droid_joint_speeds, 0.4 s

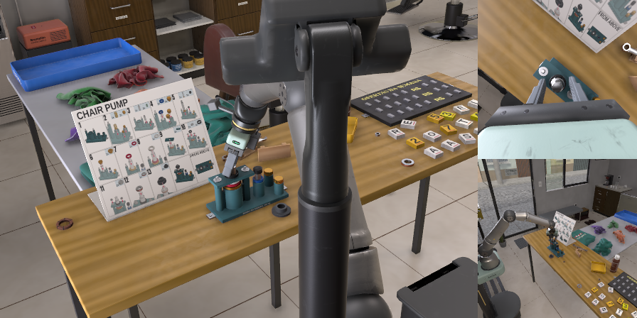R joints 21 35 5 83 18 54 -72, 653 -124 130, 24 24 -94, 70 -71 0, 47. Torso joints 505. Base. Camera -425 437 861, 76 -41 -51, -51 -86 -6

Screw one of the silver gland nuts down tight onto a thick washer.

[0.07, 0.00, -0.04, -0.33, -0.14, 0.43, -0.08, 0.61, -0.001, 0.000, 0.000, 0.000]
